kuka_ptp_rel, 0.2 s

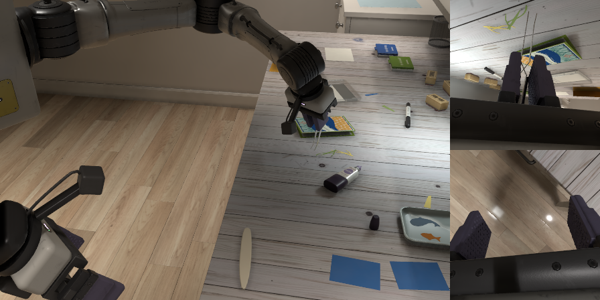R joints 64 23 -46 93 -100 89 -26, 574 -45 183, 8 59 -81, 99 -10 2, 94. L joints 87 76 -95 94 63 -90 108, 482 600 94, 2 45 -89, -100 3 -1, 13. Torso joints 271. Base. Camera 969 -210 603, -59 61 -54, 73 69 -1

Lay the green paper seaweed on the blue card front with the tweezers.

L: PTP_REL {A1 -0.57, A2 -1.05, A3 -0.77, A4 -0.31, A5 -3.70, A6 -0.20, A7 0.05}
L: GRIP(11.4)
